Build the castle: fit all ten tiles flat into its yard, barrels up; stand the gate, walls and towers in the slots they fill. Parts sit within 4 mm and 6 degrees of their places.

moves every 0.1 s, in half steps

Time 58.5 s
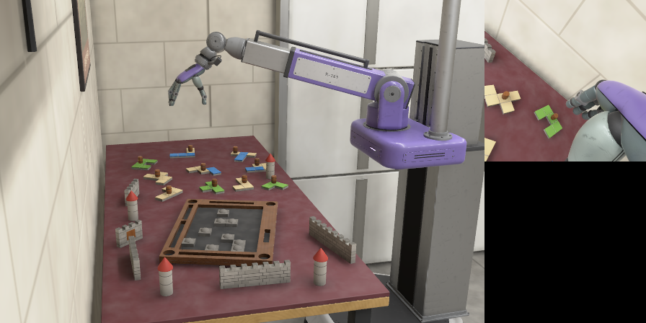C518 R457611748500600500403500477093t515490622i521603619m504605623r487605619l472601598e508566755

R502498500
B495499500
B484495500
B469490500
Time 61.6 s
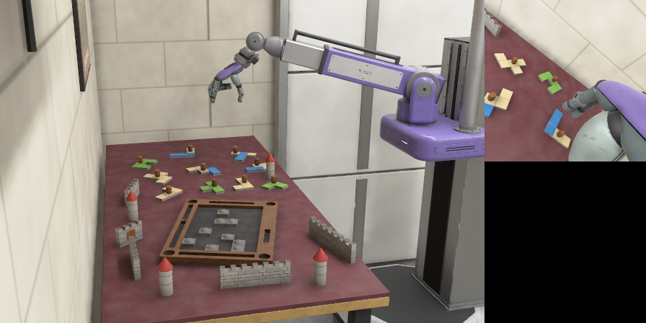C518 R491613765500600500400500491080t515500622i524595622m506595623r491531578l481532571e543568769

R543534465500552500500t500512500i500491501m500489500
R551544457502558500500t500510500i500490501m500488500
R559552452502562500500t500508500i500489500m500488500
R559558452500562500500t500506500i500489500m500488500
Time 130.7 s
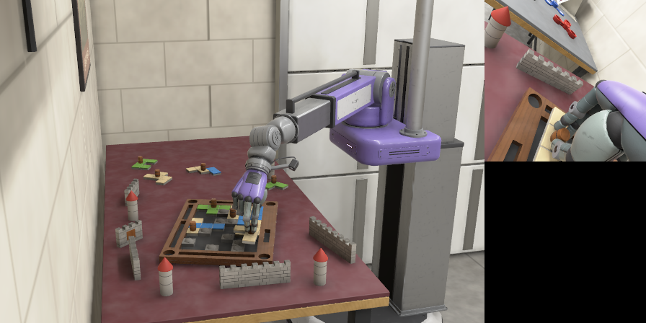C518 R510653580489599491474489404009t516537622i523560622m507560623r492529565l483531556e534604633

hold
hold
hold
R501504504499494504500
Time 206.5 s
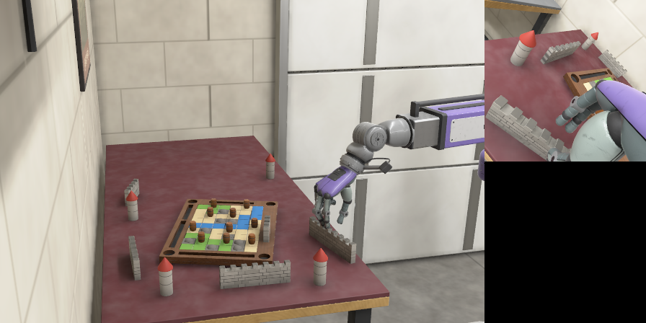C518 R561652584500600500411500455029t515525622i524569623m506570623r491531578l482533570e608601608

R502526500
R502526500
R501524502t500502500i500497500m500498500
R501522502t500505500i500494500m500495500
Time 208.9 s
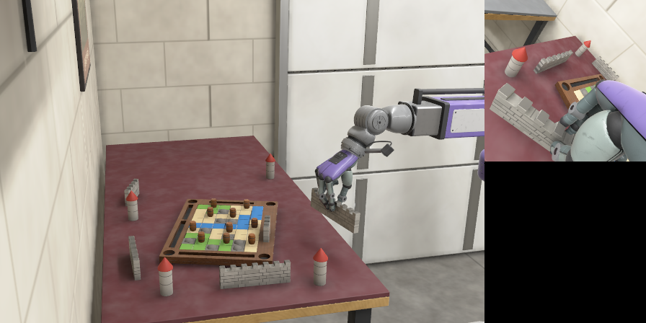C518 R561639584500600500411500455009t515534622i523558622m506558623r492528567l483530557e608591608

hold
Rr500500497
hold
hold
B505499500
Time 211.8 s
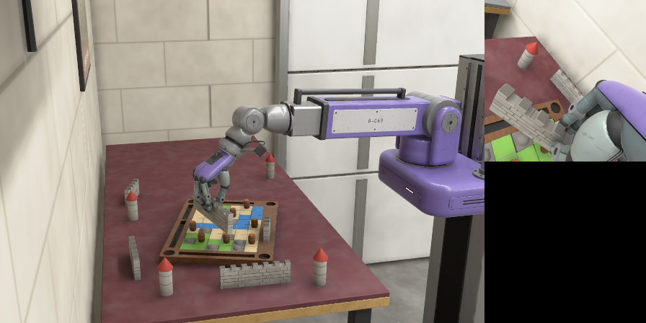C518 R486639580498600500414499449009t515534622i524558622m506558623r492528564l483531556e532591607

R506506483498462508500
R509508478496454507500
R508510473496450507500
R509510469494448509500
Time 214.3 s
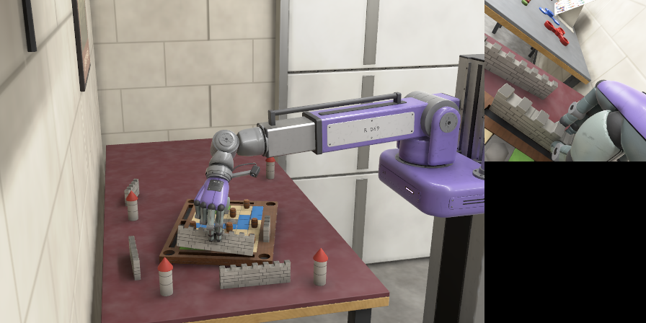C518 R489652566491598484486483402009t515534622i524557622m506558623r492528564l483531556e517606609

R501506502500498500500
R501502504500492500500
R501500506500488500500
R500500502506486499500
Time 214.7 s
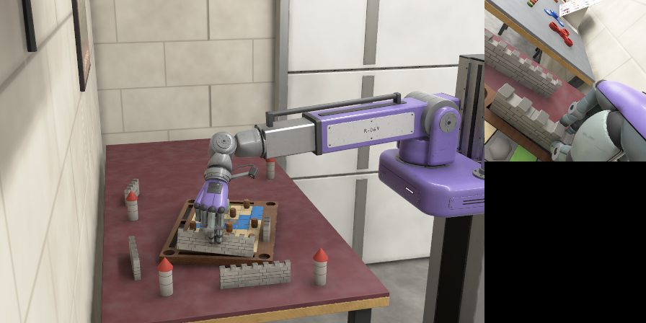C518 R489653566492598485491484402009t515534622i524558622m506558623r492528564l483531556e516606609

R500502498513488499500
R504502493521496499500
R507500489525506498500
R507500489523508497500
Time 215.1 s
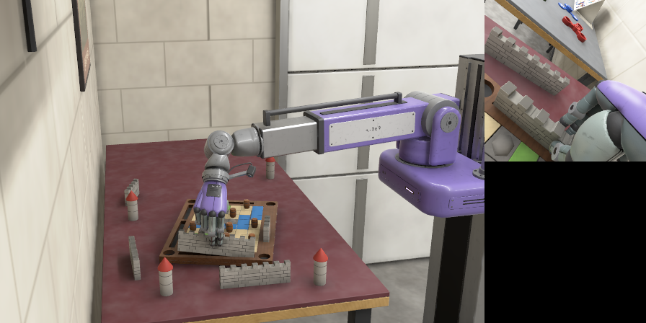C518 R489654565493600497494497400009t516534622i524558622m506557623r492528564l483531556e514604603

R504502493516508493500
R499506496508504492500
R498510500502502490500
R498510501500500492500
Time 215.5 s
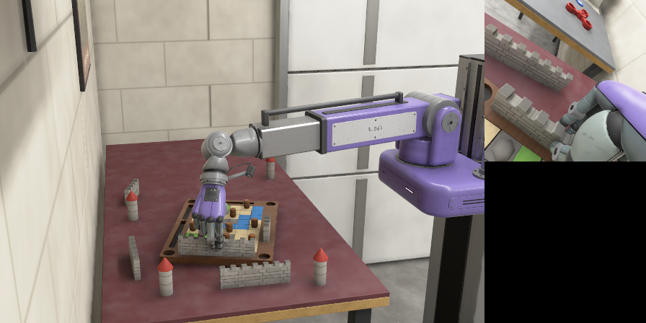C518 R489656564499600505490505401009t515534622i524558622m506558623r492528564l483531556e512603599

R497508503499500494500
hold
R500500502
hold
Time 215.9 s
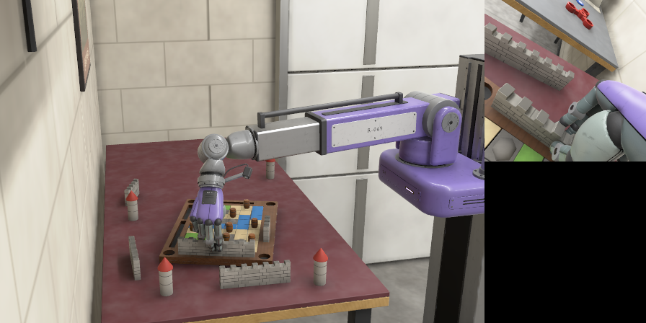C518 R489657564502600505490505401009t515534622i524558622m506558623r492528564l483531556e510604599

hold
Rt501511497i499496499m500495498r500500499
R500498502t499500500i499500500m499500500r500500501
Rt500499500i500501500m500501500r499500500
Rr500500499
Rt500500499i500501500m500501499r500500499
Rt500499499i500501500
Rt500496500i500505501m500505500r500500501l500500501
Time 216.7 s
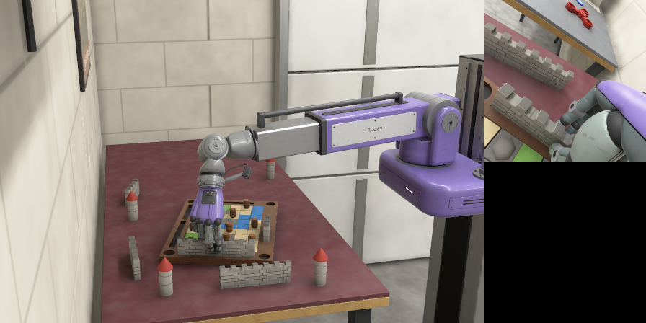C518 R488657564502600505490505401014t515531621i523560622m505560622r492528565l483531556e510604599

Rt500493500i500508501m500508500r500501505l500500506
Rt500495500m501507500l500499507
Rt500498500i500504500r499503507l499501509
Rt500501500r499502507l499501505
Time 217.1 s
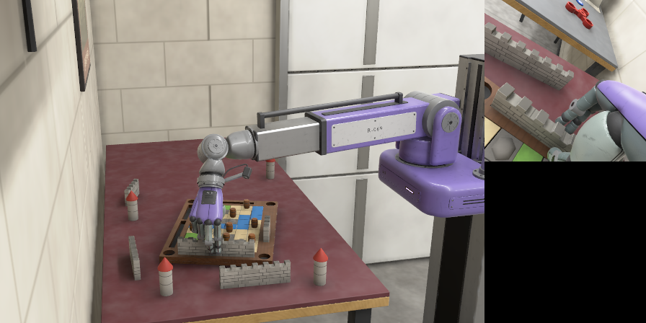C518 R488657564502600505490505401026t515526622i523567623m506567623r492529571l483530563e510604599

R501494502t500501500i500501499m500501500r499502506l500501504
R501484502t500499500i500502499m500502500r500501504
R501470502i500502500l500501505
R496454509500504500500
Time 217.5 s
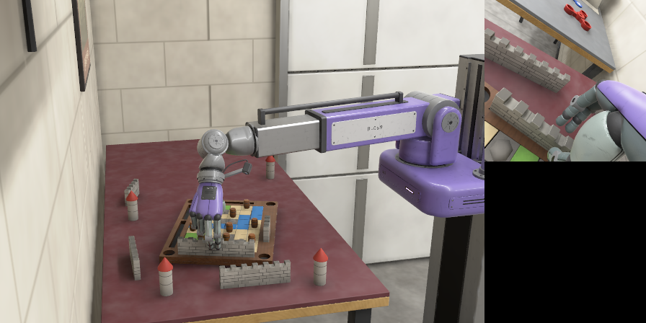C518 R488653564501600505490505401028t515526622i524569623m506569623r492531577l482531568e510602599

R490446518498510500500r500500501
R477454538498522500500l500501502
R466468558498534500500
R453478575500540502500
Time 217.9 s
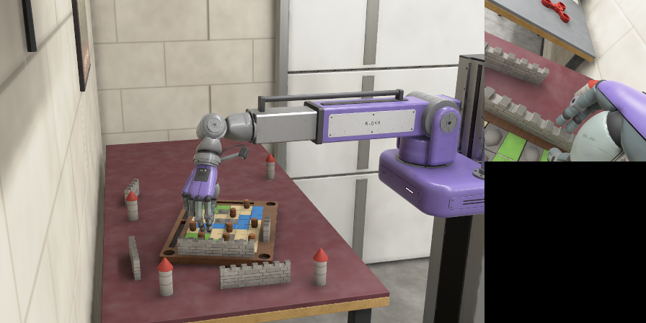C518 R483645573503600503473504404029t515526622i524569623m506570623r492532578l482532570e510595605

R447484584500540502500
R439486592500540502500
R436488598500542502500
R435490600500540502500
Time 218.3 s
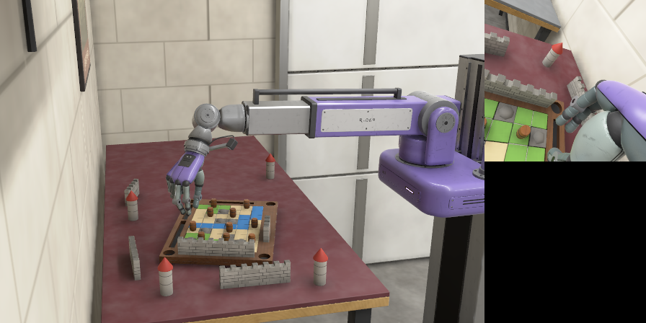C518 R470643591502600502446503416029t515526622i524569623m506570623r492532579l482532570e506593619

R435492600500540502500
R435494600500538502500
R435496600501536502500
R435496600501536502500
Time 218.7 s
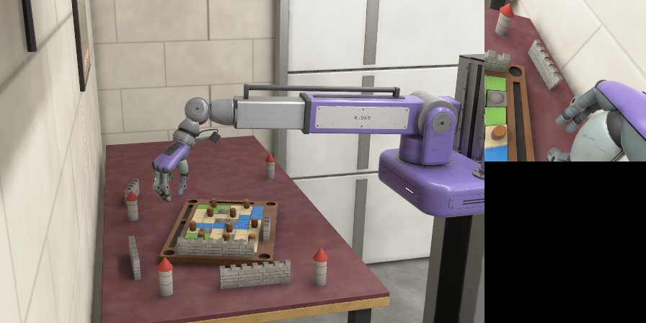C518 R457642611502600501426502432029t515526622i524569623m506570623r492532579l482532570e500592633

R435498600501538502500
R435500600501538502500
R435500600501536502500
R435502602501538502500
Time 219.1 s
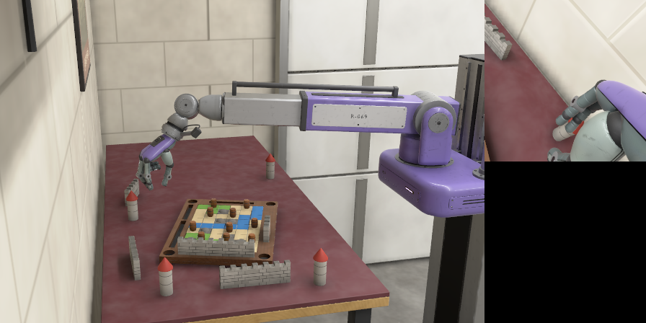C518 R443642632502600500411502454029t515526622i524569623m506570623r492532579l482532570e492592646

R436504598501538502500
R436506598501540502500
R436508596501542502500
R439510590501542502500
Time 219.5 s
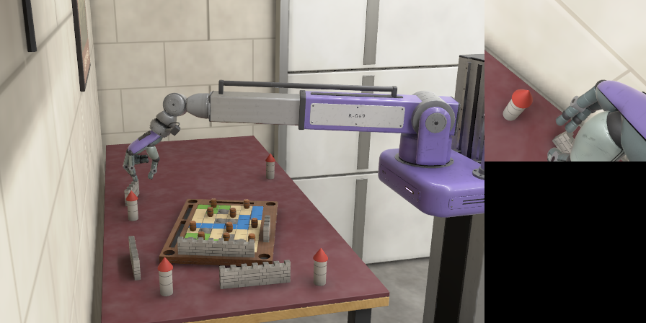C518 R430644651501600500402501481029t515526622i524569623m506570623r492532579l482532570e483593657

R445512584501540502500
R455514567501536502500
R467514554501532502500
R477516538501524502500
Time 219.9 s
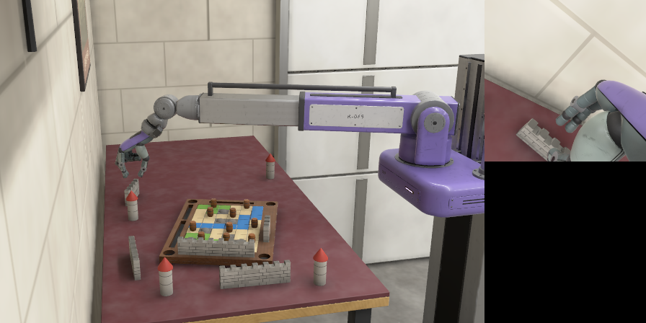C518 R421647665500600499400500505029t515526622i524569623m506570623r492532579l482532570e475596664

R484518525502516500500
R493514513502508500500
hold
hold
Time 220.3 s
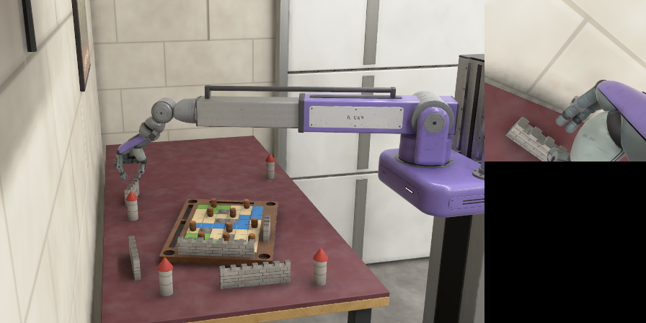C518 R420649667500600500401500511029t515526622i524569623m506570623r492532579l482532570e473599665

hold
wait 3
R502496499
hold
hold
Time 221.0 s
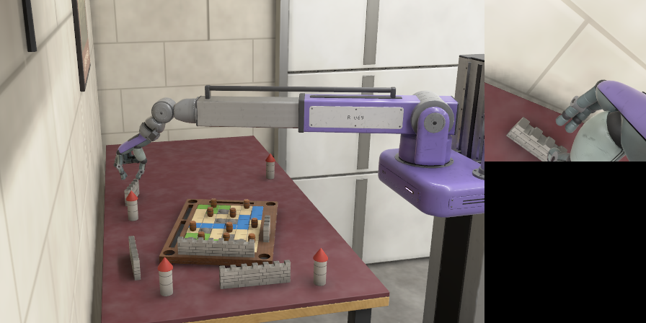C518 R420649667500600500401500510029t515526622i524569623m506570623r492532579l482532570e473599664

hold
R502512500
R501524502
R501530502
R502526500
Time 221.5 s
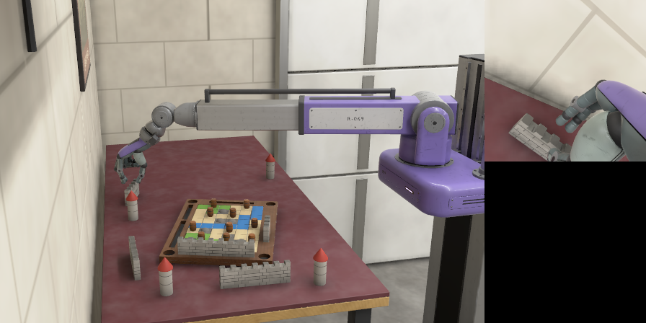C518 R420653667500600500401500510029t515526622i524569623m506570623r492532579l482532570e473602665

R502526500
R502524500t500501500i500498500m500499500
R502520500t500504500i500495500m500496500
R502514500
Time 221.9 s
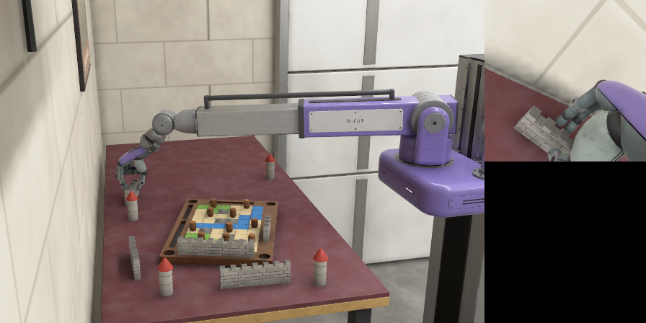C518 R420659667500600500401500510026t515527622i524568623m506568623r492532579l482532570e473607664

R502508500t500504501i500495500m500496501
Rt500503500i500495499m500496500
R502500500t500504500i500495499m500495500
Rt500505500i500496499m500494500
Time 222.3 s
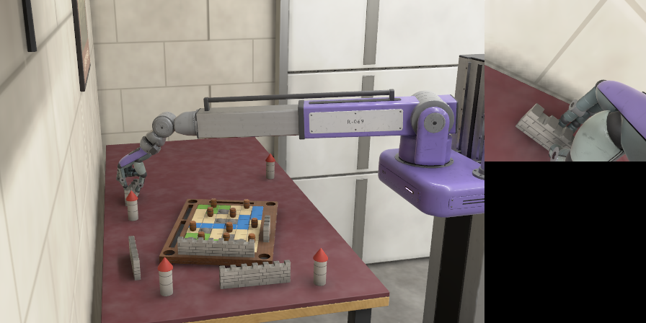C518 R420660667500600500401500510016t515531622i524561622m506563623r492532579l482532570e473608664

Ri500499500m500495500
Rt500504500i500501500m500495500
Rt501503499i500502501m500498499
Rt501511496i499498500m499494497r500499496l501500498
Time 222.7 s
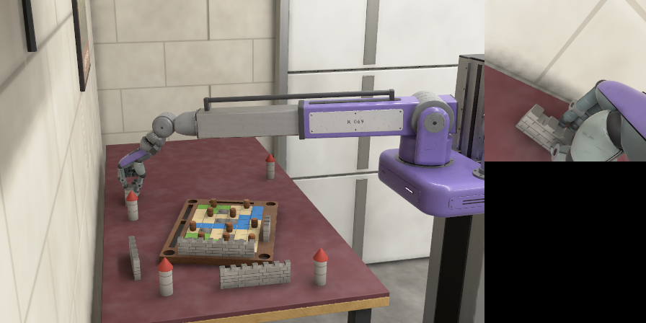C518 R420660667500600500401500510012t515533622i524561622m507560624r492532579l482532570e473608664

Rt502518492i499493498m499490495l501499496
R502492500t502519491i499491497m499489494r500499496l502499496
R502484500t502519492i499490498m500488495r500499496l502499496
R509472496500500498500r500499496l502500496
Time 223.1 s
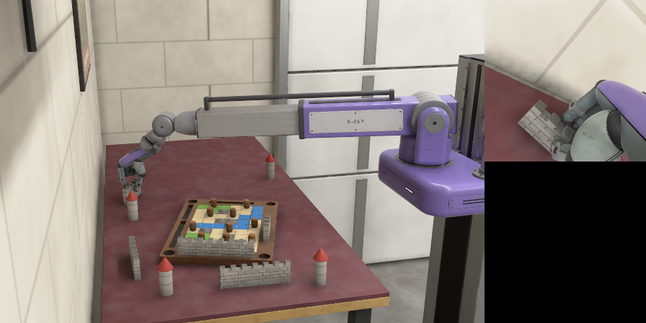C518 R420659667500600500401500510009t516536621i524561622m506559623r492530575l483531566e473607664

R517460488501500496500t501519493r500499496l501499496
R534454471501498494500t501519492r500499496l501499496
R554456455502498492500i498492498r500499496l500499496
R569462442504498491500
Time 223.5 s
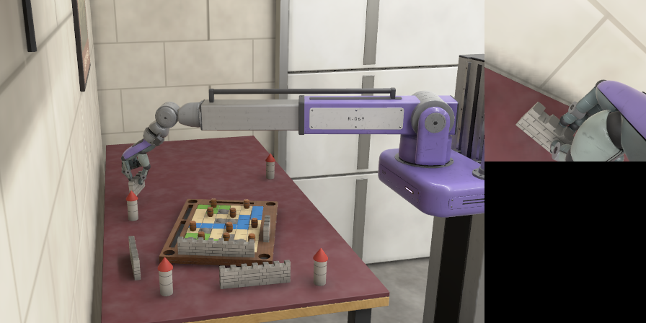C518 R426651661504600501401503509009t515535622i524560622m507559623r492529570l484530561e478600659

R574468437505496489500r500499496l500500498
R577476436503496488500
R577478436503496488500i499493498r500500496l500501499
R577482436502498490500
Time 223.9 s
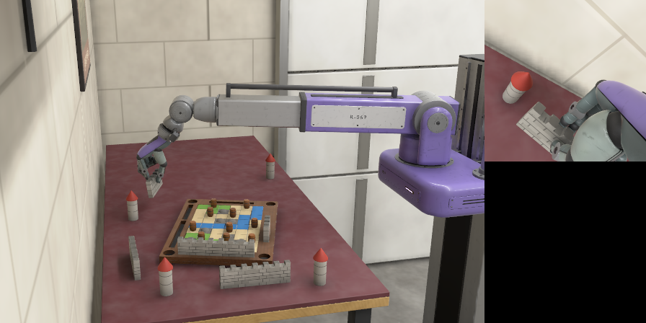C518 R441646649510599504401510507009t515535622i523560622m507558623r492528567l483530558e489594648

R580488433505498489500
R579496435505496489500m498488494r500500497l501500499
R577500436505496489500
R566510446503496488500
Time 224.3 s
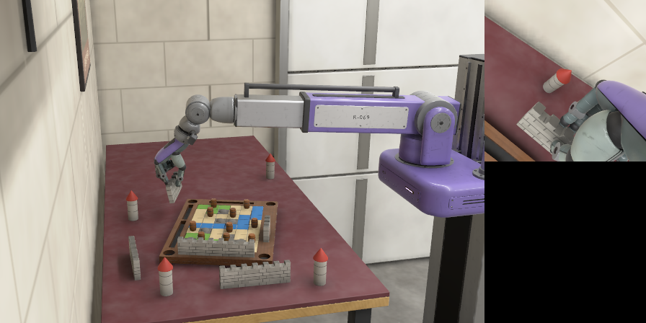C518 R455645637516598507401516506009t515535622i523560622m507558623r492529565l483531557e502592635

R547524460502498490500
R528530478
R513528489
R504518499
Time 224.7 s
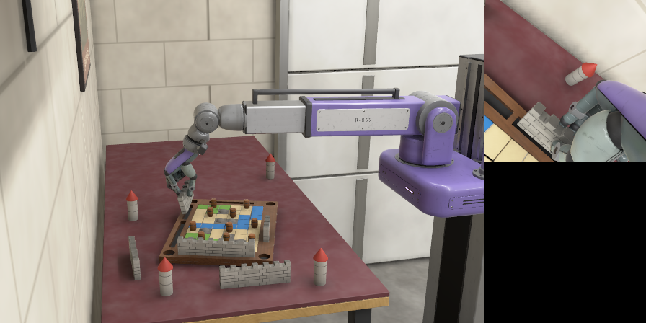C518 R464650629521597509402521505009t515535622i523560622m506558623r492528565l484531556e506596630

hold
hold
hold
hold
R501504502498492501500
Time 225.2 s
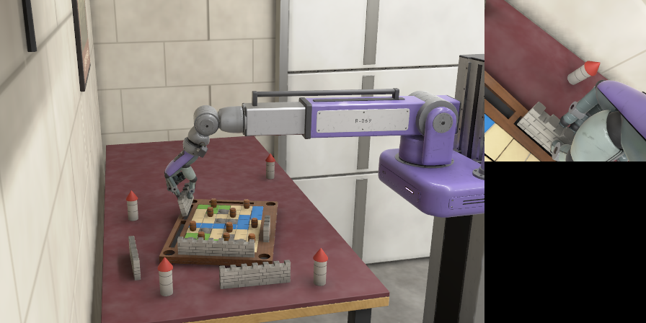C518 R464651629521597509402521505009t515535622i523560622m506558623r492528565l484531556e506597630

R503508503495486503500
R504510501
R502508500
R500504500500504500500t500520492
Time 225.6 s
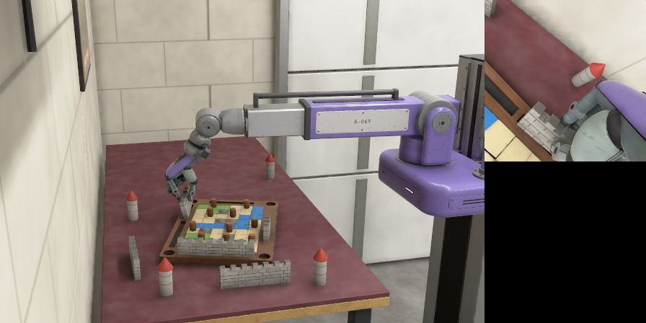C518 R464654629519598508402519499009t515535622i523560622m506558623r492528565l484531556e507599632

R500500502500510502500
R500500502501514506500
R504500501501514513500
R511500498502504519500
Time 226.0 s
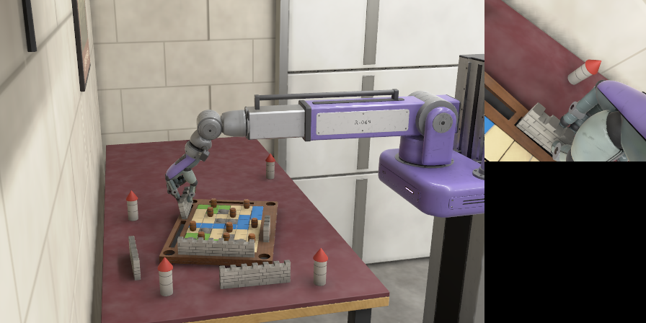C518 R464654630516598507401515507009t514535622i523559622m506558623r492528565l484531556e509600631

R515502495502494525500
R514504495501490523500
R511504496496492518500
R506506501489494512500
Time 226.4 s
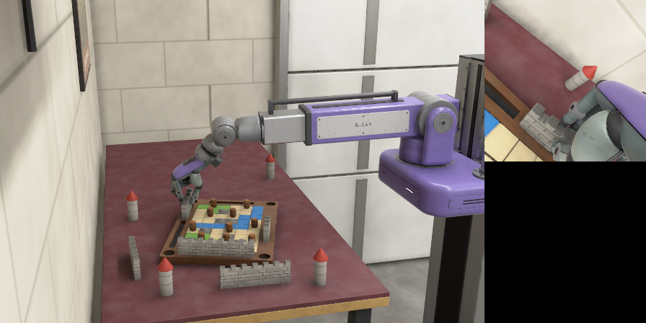C518 R466655629501600508400501502009t514535622i523559622m506558623r492528565l484531556e518603631

R505508505486498505500
R503508507489500502500
R503508507492500500500
hold
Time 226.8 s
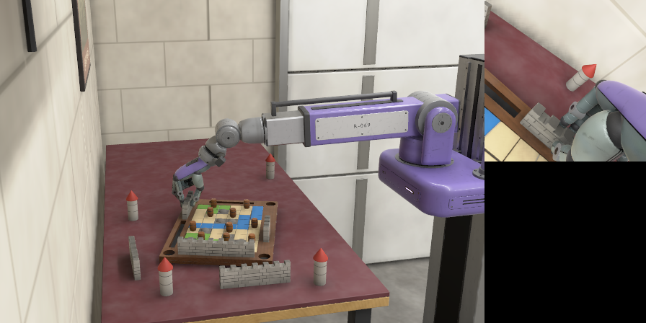C518 R466657629498600500400498501009t514535622i523559622m506558623r492528565l484531556e520605635

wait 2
Rt501515494i500495499m500492496
Rt500505499i500498500m500497499r500500499
Rt500499500i500501500m500501500r500500501
Rr499500500
